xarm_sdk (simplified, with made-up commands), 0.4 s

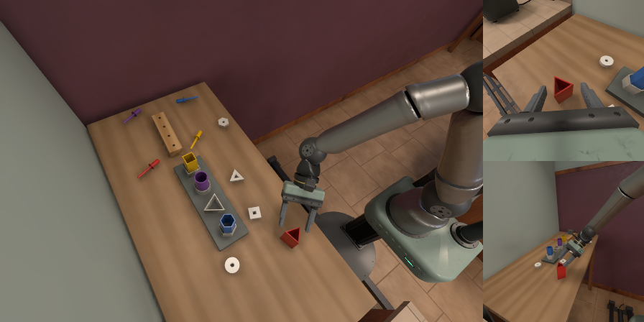R 460 -178 106, 52 55 -65, 73 -69 0, 68. Base. Camera 731 -121 788, -32 -40 -86, -84 53 6
arm.set_servo_cartesian([459.7, -178.2, 105.6, 180.0, -49.4, 46.5])
arm.set_gripper_position(522)
base.move(0.0, 0.0, 0.0)

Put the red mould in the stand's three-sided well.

arm.set_servo_cartesian([472.6, -164.8, 75.4, 180.0, -49.4, 46.4])
